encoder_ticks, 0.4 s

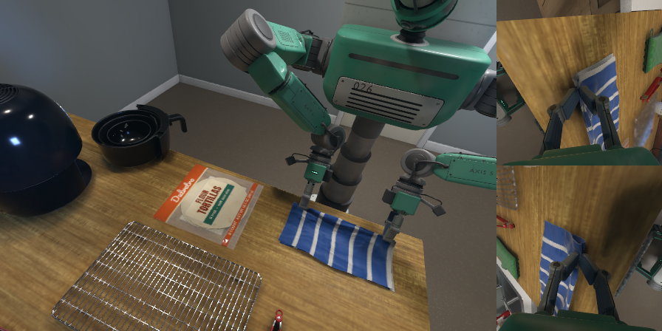R joints 112 14 46 132 -135 -67 43, 421 -116 34, 58 1 -82, -82 -1 -58, 3. L joints 97 26 60 133 -138 -82 29, 418 126 33, 58 1 -82, 82 0 58, 4. Torso joints 388. Base. Camera 931 -100 634, -67 -27 -69, -43 90 6
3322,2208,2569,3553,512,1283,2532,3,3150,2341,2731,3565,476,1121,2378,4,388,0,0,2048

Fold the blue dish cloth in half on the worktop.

3309,2200,2565,3561,499,1269,2550,5,3139,2334,2723,3572,464,1112,2394,7,388,0,0,2048
